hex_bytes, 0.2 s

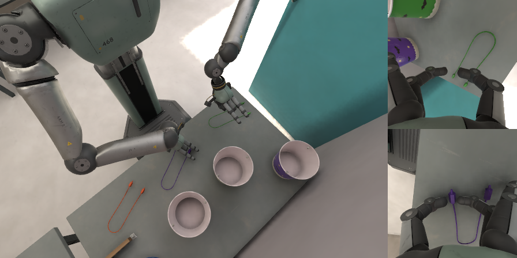R -93 1028 279, 6 100 -3, 91 -6 -40, 17, tips 0 -18 129, 23 101 131, 0 16 130, -23 101 131. L 148 903 415, 32 86 -40, -57 51 64, 17, tips 0 19 129, 23 -102 129, 0 -17 130, -23 -102 129. Base. Camera 1029, -1 94 34, 100 1 0

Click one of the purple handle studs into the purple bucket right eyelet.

800800800800800800EFA8008348008008008008007DA800800800800800800800800800800DC9800800800800800800800800800800800800800800800
